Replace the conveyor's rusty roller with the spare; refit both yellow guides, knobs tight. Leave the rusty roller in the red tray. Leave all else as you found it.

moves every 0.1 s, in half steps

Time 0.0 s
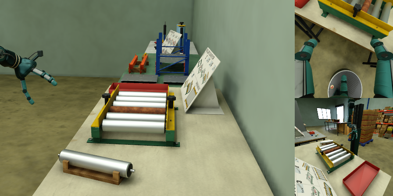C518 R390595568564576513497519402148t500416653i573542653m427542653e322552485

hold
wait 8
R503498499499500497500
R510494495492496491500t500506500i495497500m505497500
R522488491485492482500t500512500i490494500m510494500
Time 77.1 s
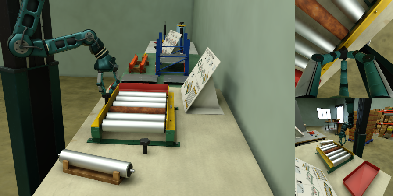C518 R455599574499600499401499488021t500480652i515509652m483510653e379545545

R502490501503508499500
R502492501501550498500
R502496501501576498500i500500499
R502498501501594498500
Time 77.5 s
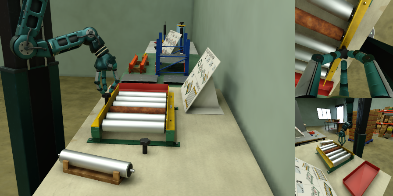C518 R455598573500600500404500526022t500481652i517510653m483510653e382546542

R502500501500606500500
R501500503500610500500
R501502503499606502500
R501510503497570501500
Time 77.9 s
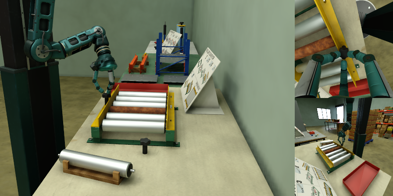C518 R456598574500600500448500586022t500481652i517510653m483510653e394550547

R500518500497524501500
R498516499499464502500
R498512499502416501500
R501512498502392501500
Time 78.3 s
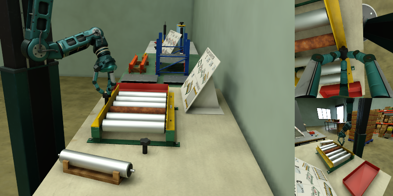C518 R455599574500600500423500564022t500481652i516509651m483510652e392549545

R501512498500388500500
R501512498500398500500
R501512498500408500500i502501502
R503508499501424498500
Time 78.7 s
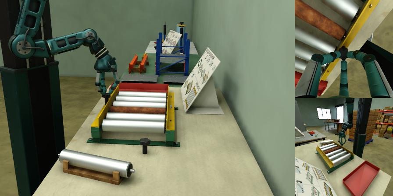C518 R455599574499600499400499499021t500481652i516509651m483510652e381546543

R504498499503456499500i502501503
R504490499503494499500
R502490501501538498500
R500496500501570498500i500500499
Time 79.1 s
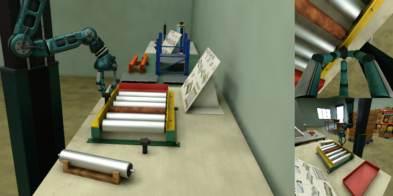C518 R455598574499600499400499506023t500481652i518510654m483510653e379545544

R502498501501590498500
R502498501500602500500
R501500503500608500500
R501500503500610500500
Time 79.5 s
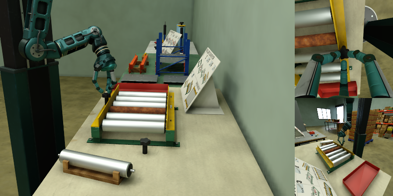C518 R455598574501600501431500572022t500481652i517510653m483510653e390549544

R501506503497584501500
R501518503499540502500
R500518500499482502500
R499512497499428502500i500500501
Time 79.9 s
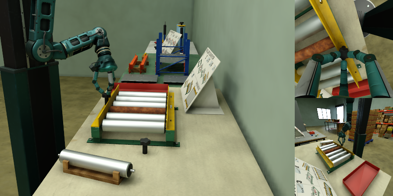C518 R456599574500600500441500581022t500481652i517510651m483510653e395550548

R501512498499396502500
R501512498502388501500
R501510498503394499500i500500502
R501512498501402498500
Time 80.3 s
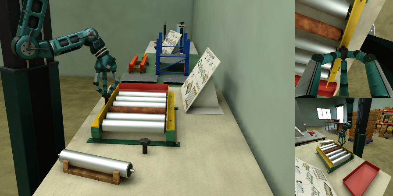C518 R455599574499600499402499518022t500481652i516509651m483510652e384547543

R503510499501416498500
R504500499503448499500t500499501i501500503
R504490501503484499500
R504492501501528498500
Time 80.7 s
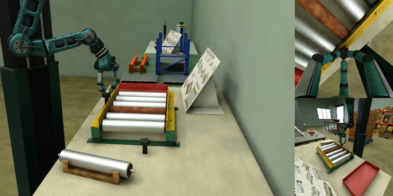C518 R455598574499600499400499490023t500480653i517510654m483510653e378545545

R502496501501566498500
R502498501501588498500i500500499
R500498500500600500500t500501499
R502498501500608500500
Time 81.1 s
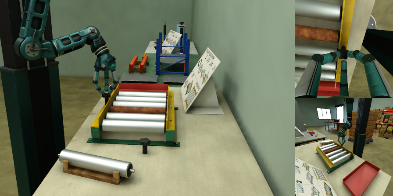C518 R455598573500600500415500553022t500481653i517510653m483510653e387548543

R503500503500610500500i500500499
R501506503500592500500
R499514502497548501500
R498518499499494502500
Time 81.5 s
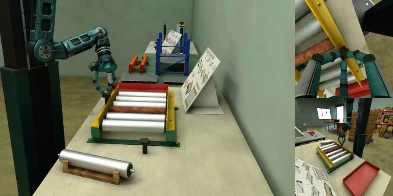C518 R456599574500600500452500588022t500481652i516509651m483510653e396551548

R500512500499438502500
R501510498499402502500
R501510498500388500500i501501502
R501510498502392501500t500499501
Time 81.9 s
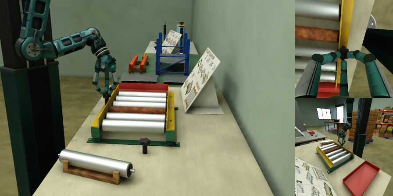C518 R455599574499600499407500538021t500481652i516509651m483510653e388548543

R501510498502402501500i501501503
R503510499503412499500i502501503
R504510499501440496500
hold
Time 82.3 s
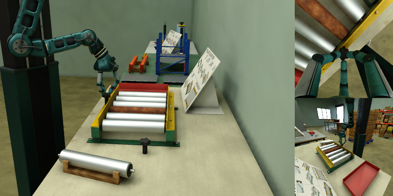C518 R455599574500600499401500487021t500481652i515509651m483510653e378545545

Ri503502503
R506512502502498501500
hold
Ri504502504
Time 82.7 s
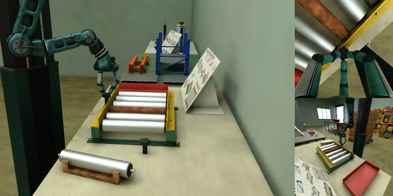C518 R455599574500600499401499486021t500481652i515509651m483510653e378545545

R504502501t500498501
R504492501503502499500
R504492501502528501500t500499500i505503503
R502496501500560500500t500501499i503502501
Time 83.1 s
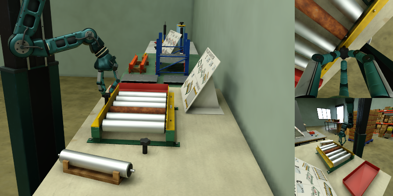C518 R455598574499600499400499500025t500480653i519511655m483510653e379545545

R502498501501582498500i499499498
R500498500501598498500
R502498501500608500500i498499498
R503500503498610499500
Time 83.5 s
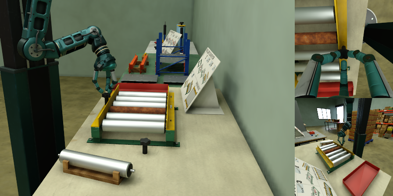C518 R455598573500600500425500567023t500481652i517510653m483510653e389549544

R501504503498596499500
R499514502499556502500
R500520500499506502500
R498514499499448502500
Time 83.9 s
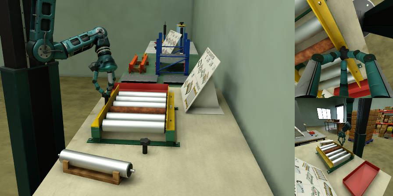C518 R455599574500600500446500584022t500481652i516510651m483510653e396551548

R501512498500408500500i500500501
R501510498502390501500
R503510499502390501500i501501502
R503512499500398500500
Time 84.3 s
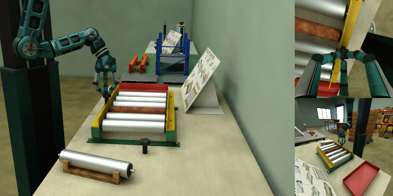C518 R455599574499600500405499533021t500481652i516509651m483510653e385547543

R502512501501408498500t500499501i502501503
R502504501503434499500
R504492501503470499500
R504490501503512499500i503502503
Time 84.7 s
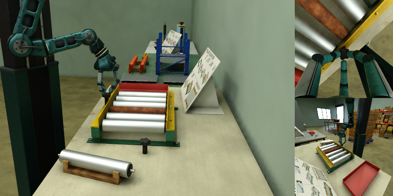C518 R455598574499600499401499488023t500480653i517510653m483510653e378545545

R502494501503552499500i501501501
R502496501501578498500i500500499
R500498500499596497500
R502500501498606499500i499500499
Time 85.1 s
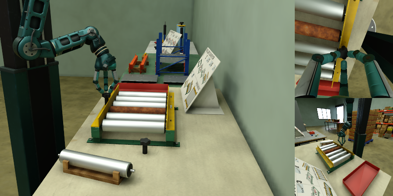C518 R455598573500600500411500547023t500480653i517510653m483510653e386547542

R503500503500610500500
R503502503500604500500
R499510502499566502500
R498518499499518502500
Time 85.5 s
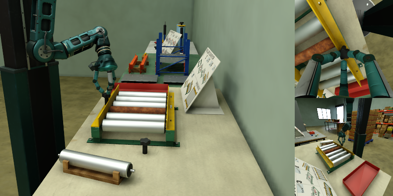C518 R456599574500600500452500588022t500480653i517510652m483510653e396551548

R498516499499460502500
R500512500500414500500
R501512498500390500500
R503512499500388500500t500501500
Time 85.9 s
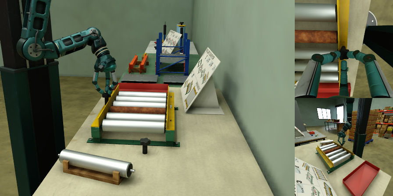C518 R455599574500600499411500545022t500481653i516509651m483510653e389548543

R503512499502396501500
R500512500502406501500
R500506500503428499500i502501502
R502496501503462499500i502501503
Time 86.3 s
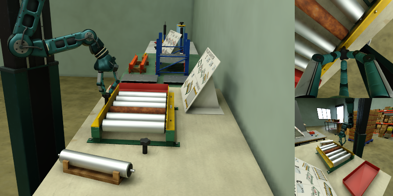C518 R455599574499600499401499488021t500481653i515509652m483510653e378545545

R502490501503504499500
R502492501500546500500i502501502
R502496501500574500500i500500499
R502498501501592498500
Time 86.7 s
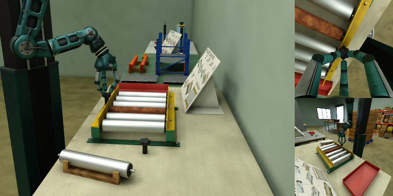C518 R455598573499600500403499525022t500481653i517510653m483510653e382546543

R502500501501604498500
R501500503498610499500
R501500503497608501500
R501508503499574502500i499500500
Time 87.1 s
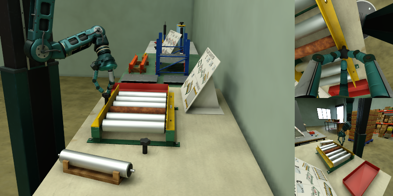C518 R456598574501600500447500585022t500481653i517510653m483510653e394550547

R499518502
R498518499499470502500
R500512500500420500500
R501512498500394500500
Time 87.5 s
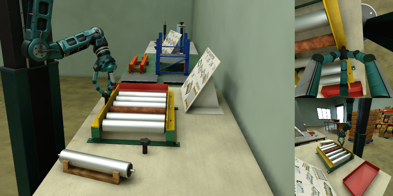C518 R455599574500600500424500565022t500480653i516509651m483510653e393550546

R501512498502388501500
R502512501502394501500i501501502
R500512500502404501500
R500508500501422498500
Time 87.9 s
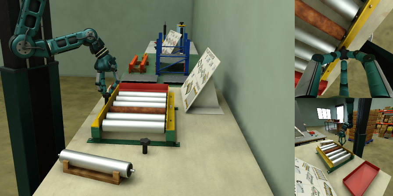C518 R455599574499600499400499499021t500481652i516509651m483510653e381546544

R502498501501456498500
R502490501503494499500
R502492501503538499500i502501502
R500496500500570500500i501500500
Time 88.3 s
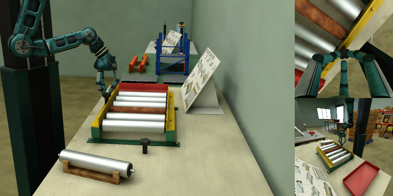C518 R455598574499600499400499506023t500481653i518510654m483510653e379545544

R502498501500588500500i500500499
R502498501501602498500
R501500503498610499500
R503500503498612499500
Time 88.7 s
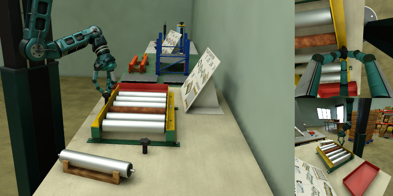C518 R455598574500600500431500572022t500481653i517510652m483510653e391549544

R501506503500582500500
R500518500499538502500
R498518499499482502500
R498512499499428502500
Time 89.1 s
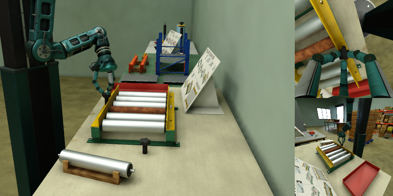C518 R456599574500600500441500581022t500480653i517510651m483510653e395550548

R500512500499396502500
R501512498501388503500i500500502
R501512498502394501500
R498512499502404501500
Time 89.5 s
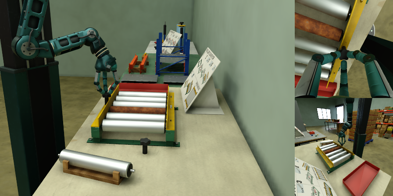C518 R455599574499600499402499518021t500481652i516509651m483510653e384547543

R500512500503416499500
R502512501503446499500i502501503
hold
hold
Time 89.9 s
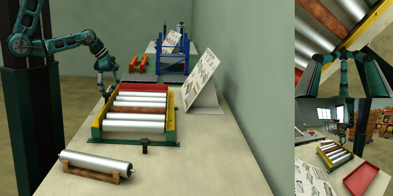C518 R455599573500600499401500486021t500481653i515509652m483510653e378545546

Ri503502503
R504510501
R501500503i504502503
R501492503501504498500t500500499
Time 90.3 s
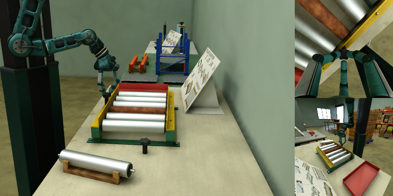C518 R455598574500600499401499487022t500481653i516509653m483510653e378545546

R502492501500534500500
R500494500500566500500
R500498500501586498500t500500501i499499499
R502500501501600498500t500500501i498499498
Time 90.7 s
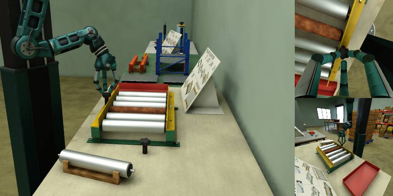C518 R455598573500600500407500536023t500481652i518510654m483510653e384547542

R504500501500608500500
R503500503500610500500
R501504503499590502500
R499514502499548502500
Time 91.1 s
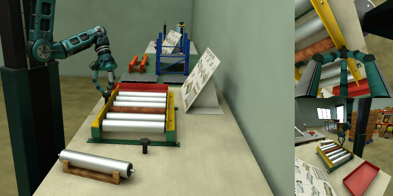C518 R456598574500600500451500587022t500481653i517510652m483510653e395550548

R498518499499494502500
R498514499499438502500
R498514499499402502500
R497512501501388503500
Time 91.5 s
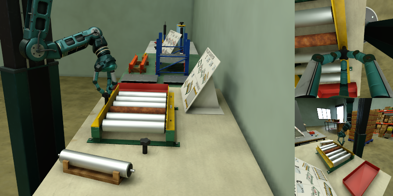C518 R456599574500600499417501556020t500482652i516509652m483510653e391549545

R498512499501390503500t500498501
R497512501501402503500i502501501
R496512501502412501500t500497502i502501502
R497504501502440501500t500496502
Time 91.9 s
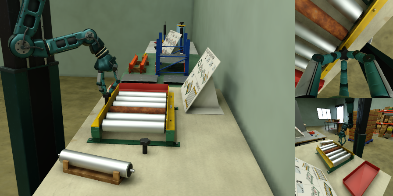C518 R456599574500600499400500492020t500482652i515509652m483510653e379545544

R498492499
R500492500502520501500t500496502i503502502
R502494501500560500500t500499500i501501500
R502498501500584500500t500501499i500500499
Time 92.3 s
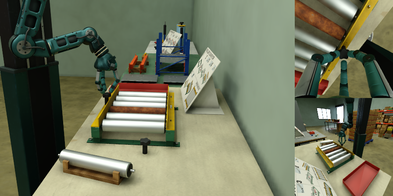C518 R455598574499600499401499515024t500479653i518510653m483510653e381546543

R502498501501598498500t500502499
R501500503501606498500
R501500503498610499500
R501502503497598501500
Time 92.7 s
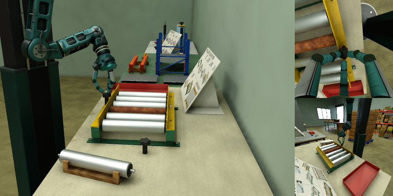C518 R456598574501600500439500580023t500481652i517510652m483510653e392550545

R501512503499558502500
R500520500499506502500
R499514497499448502500
R498512499501406503500i500500501
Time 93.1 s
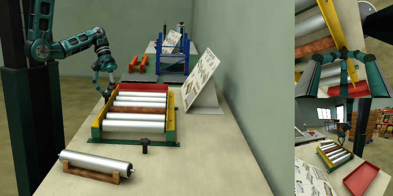C518 R456599574500600499433501574021t500482652i516509651m483510653e394550547

R498512499501390503500i500500501
R498512499502390501500
R497512501502398501500
R497512501502408501500t500498502i501501502
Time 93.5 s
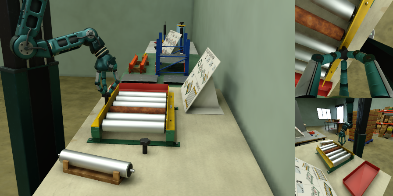C518 R456599574500600499400500508021t500482651i516509652m483510653e382546543

R500506500502434501500t500497502
R500494500502468501500
R500492500500512500500t500497502
R502494501500554500500t500499501
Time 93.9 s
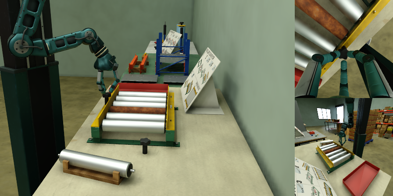C518 R455598574499600499400499497023t500479654i517510653m483510653e378545545

R502496501501578498500t500501500i500500499
R502498501501594498500t500501499
R502500501501606498500t500501499
R501500503500612500500
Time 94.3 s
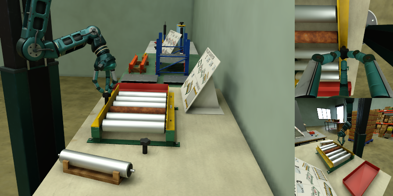C518 R455597573501600500423500563022t500480653i517510652m483510653e389548543

R501502503499604502500
R501510503499566502500
R500520500499518502500
R498516499499458502500
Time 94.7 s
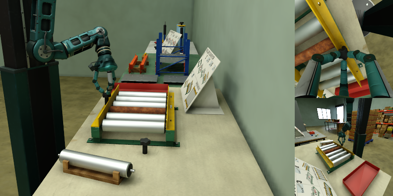C518 R456599574500600500449500586022t500480653i516509651m483510653e396551548

R498512499499412502500
R500512500499390502500
R501512498502388501500i501501502
R500512500502398501500t500501500
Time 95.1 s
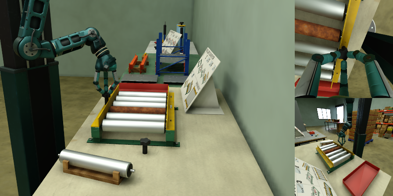C518 R455599574499600500404499527022t500481652i516509651m483510653e386547543

R500512500502408501500
R500506500503426499500i502501503
R502496501503462499500
R502490501501502498500
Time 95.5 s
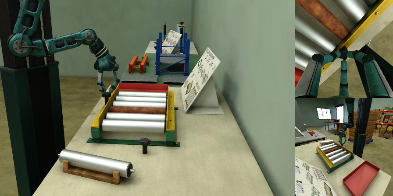C518 R455598574499600499401499488022t500481653i517510653m483510653e378545546

R502492501501544498500i503502502
R500496500501574498500i500500499
R502498501501594498500
R502498501500606500500
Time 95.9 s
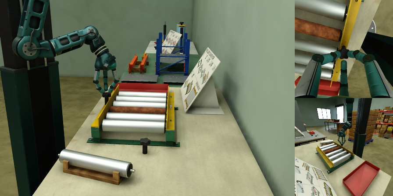C518 R455597573500600500410500543022t500481653i517510653m483510653e385547542

R501500503500610500500
R501502503500608500500
R501510503499574502500
R500518500
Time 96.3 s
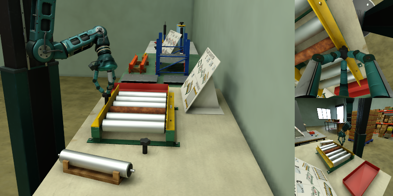C518 R456598574501600500451500587022t500481653i517510653m483510653e396551548

R498516499499470502500
R498514499499420502500t500499500
R498514499499394502500
R500512500501388503500t500499501
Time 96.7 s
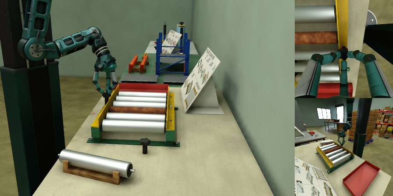C518 R455599574500600499413500549021t500481652i516509652m483510653e390549544

R500512500502396501500
R498512499502404501500
R498512499502420501500t500497502
R500512500502454501500i501501502
